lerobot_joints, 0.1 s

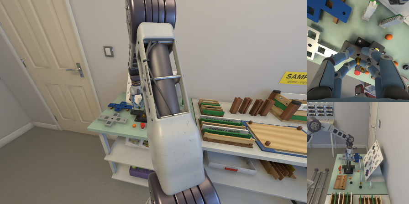R joints 35 29 97 0 53 88, 773 -329 101, 0 0 -100, -54 -84 0, 16, tips 18 -16 147, 18 16 146, -18 11 146, -18 -10 146. Torso joints 315. Base. Head -52 31. Camera 295 119 511, 52 -68 -51, -79 -61 0
{"j1.pos": 35.4, "j2.pos": 29.4, "j3.pos": 97.4, "j4.pos": -0.1, "j5.pos": 53.3, "j6.pos": 87.7, "grip.pos": 13, "thumb_x.pos": 18.4, "thumb_y.pos": -16.2, "thumb_z.pos": 146.7, "index_x.pos": 18.4, "index_y.pos": 16.2, "index_z.pos": 146.3, "middle_x.pos": -18.4, "middle_y.pos": 10.7, "middle_z.pos": 146.0, "ring_x.pos": -18.4, "ring_y.pos": -10.3, "ring_z.pos": 145.8, "t1.pos": 315.4, "forward.pos": 0.0, "left.pos": 0.0, "turn_left.pos": 0.0, "pan.pos": -52.4, "tilt.pos": 31.0}

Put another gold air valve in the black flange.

{"j1.pos": 35.5, "j2.pos": 30.5, "j3.pos": 98.4, "j4.pos": 0.0, "j5.pos": 51.1, "j6.pos": 87.7, "grip.pos": 13, "thumb_x.pos": 18.4, "thumb_y.pos": -16.2, "thumb_z.pos": 146.7, "index_x.pos": 18.4, "index_y.pos": 16.1, "index_z.pos": 146.4, "middle_x.pos": -18.4, "middle_y.pos": -4.3, "middle_z.pos": 139.0, "ring_x.pos": -18.4, "ring_y.pos": 4.7, "ring_z.pos": 138.8, "t1.pos": 315.5, "forward.pos": 0.0, "left.pos": 0.0, "turn_left.pos": 0.0, "pan.pos": -52.4, "tilt.pos": 31.0}
